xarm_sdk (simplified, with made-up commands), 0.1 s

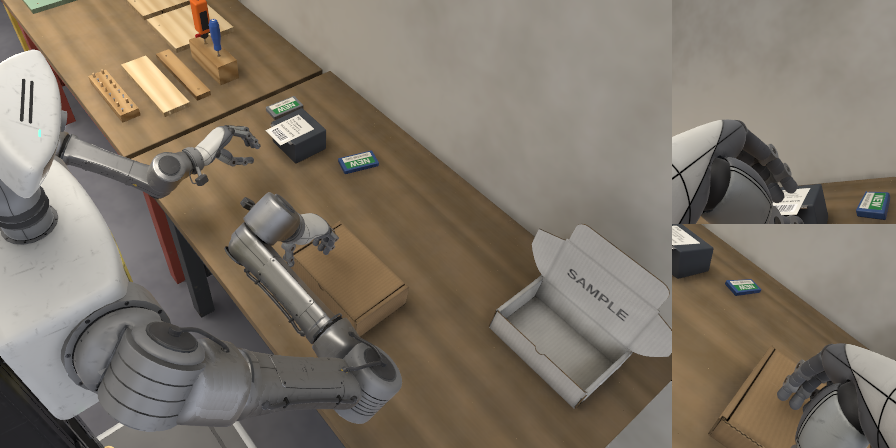R 503 39 134, -8 4 -100, 100 5 -8, 66, tips 12 10 134, 25 92 136, 6 92 135, -11 92 131. L 577 374 138, 73 -17 -66, -66 -42 -63, 22, tips 15 -32 135, 25 -70 136, 7 -70 135, -11 -70 131. Base. Camera 61 -603 1176, 41 49 -77, 79 -61 3
right.set_servo_cartesian([502.7, 38.6, 133.6, -175.6, -2.5, 92.7])
right.set_gripper_position(538)
right.move_thumb(12.0, 10.1, 133.7)
right.move_index(24.7, 92.1, 135.6)
right.move_middle(6.4, 91.6, 135.1)
right.move_ring(-10.9, 92.3, 131.2)
left.set_servo_cartesian([576.8, 373.8, 138.2, -136.3, -24.7, -79.1])
left.set_gripper_position(179)
left.move_thumb(15.4, -31.7, 134.7)
left.move_index(24.9, -69.8, 135.6)
left.move_middle(6.6, -69.6, 135.4)
left.move_ring(-11.1, -70.3, 131.4)
base.move(0.0, 0.0, 0.0)

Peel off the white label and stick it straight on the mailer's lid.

right.set_servo_cartesian([502.8, 38.5, 133.4, -175.6, -2.5, 92.7])
right.set_gripper_position(537)
right.move_thumb(12.1, 10.2, 133.7)
right.move_index(24.8, 92.4, 135.6)
right.move_middle(6.4, 91.8, 135.2)
right.move_ring(-10.9, 92.4, 131.2)
left.set_servo_cartesian([594.9, 398.2, 135.8, -136.4, -16.6, -83.2])
left.set_gripper_position(177)
left.move_thumb(15.7, -31.5, 134.7)
left.move_index(24.8, -69.8, 135.6)
left.move_middle(6.6, -69.7, 135.3)
left.move_ring(-11.1, -70.4, 131.4)
base.move(0.0, 0.1, 0.0)
